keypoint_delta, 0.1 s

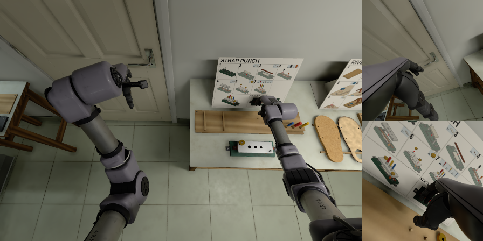R 436 849 403, 0 100 1, 3 -1 100, 40, tips 15 19 124, 23 75 125, 5 74 125, -11 40 66, -27 38 60. L -177 479 298, -1 100 0, 23 0 -97, 96, tips 15 12 123, 26 -105 124, 5 -106 125, -16 -106 122, -40 -102 103. Base. Camera 918, 0 93 36, 100 0 0

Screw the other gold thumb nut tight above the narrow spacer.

R504499499501500495501500504t500499501i500500500m500501500r500500499l500500500 L503501499500500501501500501 B484466500
